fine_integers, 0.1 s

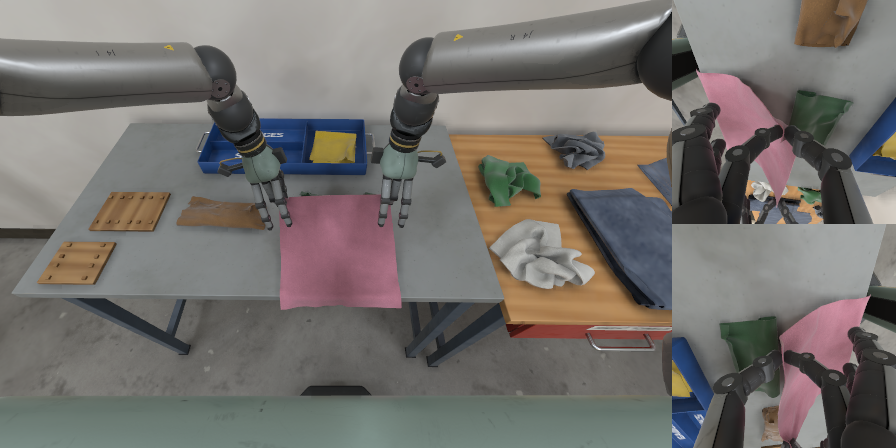R 579 -123 146, -7 8 -99, -100 -2 7, 0, tips 0 -10 144, 23 78 145, 0 6 145, -23 78 145. L 579 129 141, -7 -26 -96, 100 -1 -7, 0, tips 0 9 145, 23 -78 145, 0 -7 148, -23 -77 145. Base. Head 0 54. Camera 129 0 665, 58 0 -81, 0 -100 0
57917,-12254,14629,-22337,21941,1685,0,0,-972,14395,2303,7796,14489,0,614,14497,-2303,7819,14467,57889,12852,14118,21072,21150,-3501,0,0,903,14542,2303,-7793,14493,0,-686,14817,-2303,-7749,14475,0,0,0,-7,9486

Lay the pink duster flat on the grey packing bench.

59044,-12227,13948,-22342,21943,1685,0,0,284,13792,2303,7859,14443,0,-1236,13516,-2303,7863,14452,59013,12871,13431,21069,21162,-3508,0,0,-780,13725,2303,-7878,14498,0,1941,13319,-2303,-7756,14468,19,-3,-1,-26,9487
